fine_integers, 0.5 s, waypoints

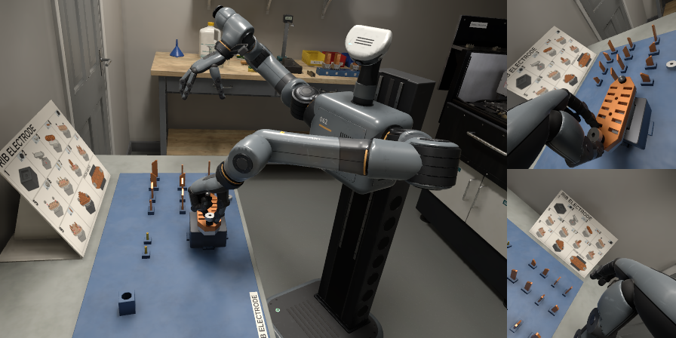R 452 -280 306, 0 0 -100, 95 -31 0, 96, tips 17 -13 122, 29 106 123, 6 107 125, -18 107 121. L 597 89 125, 0 1 -100, -51 86 1, 9, tips 17 -27 124, 25 -62 124, 6 -44 64, -13 -42 57. Base. Camera 939 778 650, -49 -74 -45, -85 51 9
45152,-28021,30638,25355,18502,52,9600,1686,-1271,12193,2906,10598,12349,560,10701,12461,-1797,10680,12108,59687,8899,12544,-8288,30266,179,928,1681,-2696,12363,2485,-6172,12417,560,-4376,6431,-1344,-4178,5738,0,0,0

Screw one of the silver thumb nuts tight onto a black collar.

45296,-28135,30599,25214,18688,98,9600,1682,-1266,12195,2905,10593,12350,560,10697,12462,-1797,10676,12109,59753,8580,12518,8444,30304,0,0,1714,-3881,12074,2394,-5577,12232,560,-4457,6388,-1329,-4162,5742,1,1,-6
